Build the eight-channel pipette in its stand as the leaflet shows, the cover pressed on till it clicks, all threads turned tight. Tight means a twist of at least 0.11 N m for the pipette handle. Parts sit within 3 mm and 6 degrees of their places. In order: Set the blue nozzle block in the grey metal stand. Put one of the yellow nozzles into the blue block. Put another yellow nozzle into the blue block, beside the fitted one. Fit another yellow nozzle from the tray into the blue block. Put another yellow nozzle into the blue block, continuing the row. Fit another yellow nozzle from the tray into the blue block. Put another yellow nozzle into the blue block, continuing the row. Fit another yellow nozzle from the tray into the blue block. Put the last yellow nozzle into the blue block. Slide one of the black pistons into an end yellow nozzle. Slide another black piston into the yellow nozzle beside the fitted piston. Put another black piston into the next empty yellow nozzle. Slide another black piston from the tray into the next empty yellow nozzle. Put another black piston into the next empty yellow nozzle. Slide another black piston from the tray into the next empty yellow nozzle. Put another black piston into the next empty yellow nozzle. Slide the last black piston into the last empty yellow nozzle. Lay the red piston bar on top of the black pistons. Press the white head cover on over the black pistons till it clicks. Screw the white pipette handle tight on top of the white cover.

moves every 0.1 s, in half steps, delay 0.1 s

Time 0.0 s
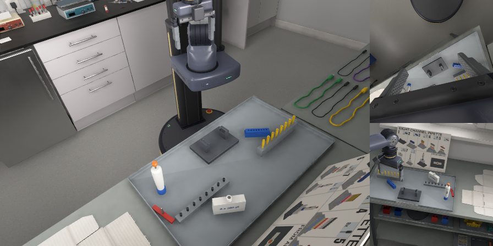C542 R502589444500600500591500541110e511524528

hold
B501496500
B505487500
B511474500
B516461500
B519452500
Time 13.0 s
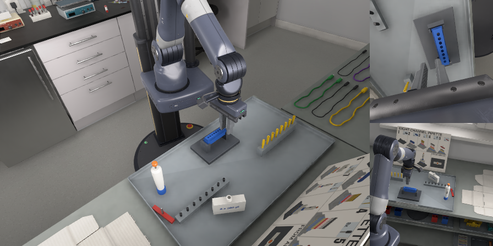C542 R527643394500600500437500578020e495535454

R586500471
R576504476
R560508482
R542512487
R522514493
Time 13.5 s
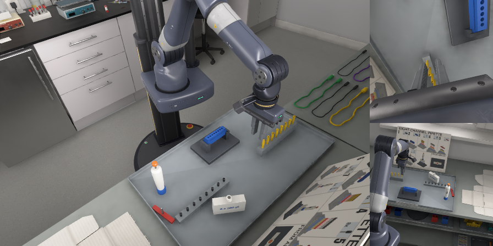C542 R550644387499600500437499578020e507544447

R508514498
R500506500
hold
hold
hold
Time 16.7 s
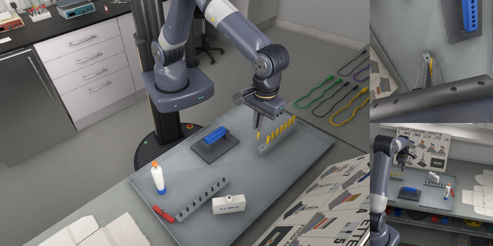C542 R546635388500600500437500578008e504541450

R415464538
R415472535
R423484533
R434492528
R447498522
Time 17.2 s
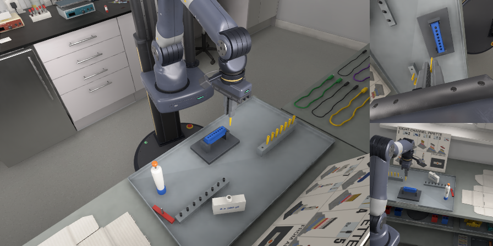C542 R523627398500600500437500578008e489530465

R460504517
R476510511
R491510503
R499506502
hold
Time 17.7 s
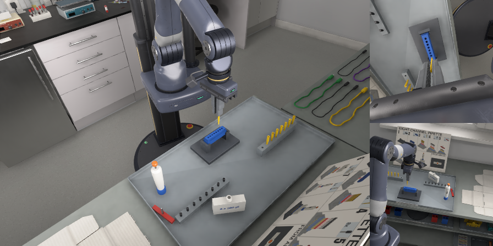C542 R518629400500600500437500578008e486529467

hold
hold
R510508507
R519518510
R514524507
R503524502
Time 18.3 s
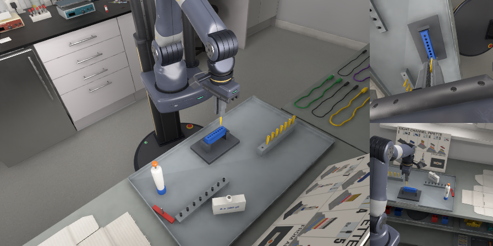C542 R520631402500600500437500578008e488529466

R499520502
R499518502
R500522500
R500528500
R497534501
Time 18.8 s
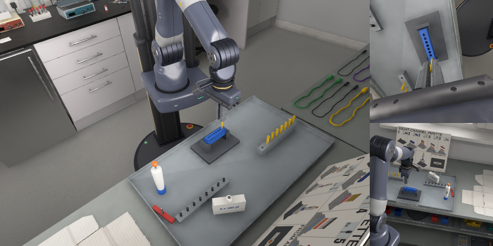C542 R521638402500600500437499578008e489530463

R497536501
R499530502498500499500
R499520502
R500510500
R498506499
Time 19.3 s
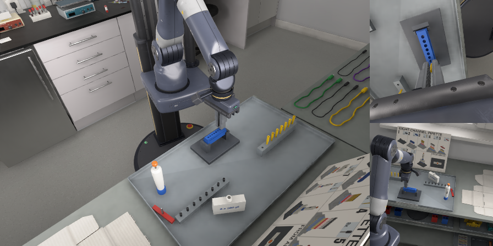C542 R521646402500600500437500578008e491532459

hold
hold
R499500502
hold
R499500502500500500510
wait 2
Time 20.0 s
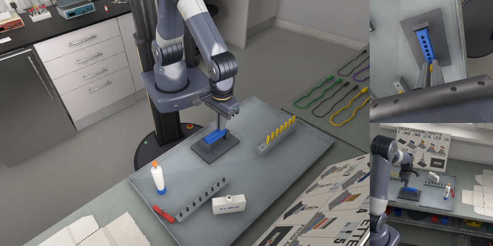C542 R521647402500600500437500578011e492533459

hold
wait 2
R500486500
R503472499500500500503
R518466495
R538468487
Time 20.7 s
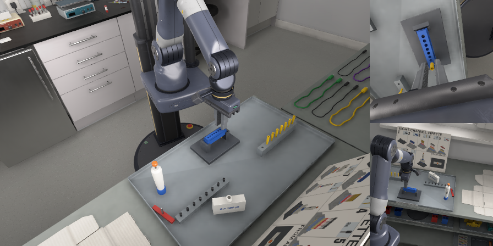C542 R521644402500600500437500578020e491532460

R563480477
R584490471
R590500469
R590506469
R583512473
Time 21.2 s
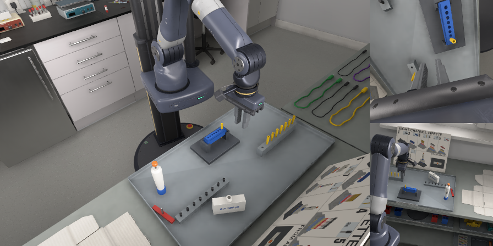C542 R539640395500600500437500578021e499536455

R570516477
R550520483
R534522489
R516518494
R504514498
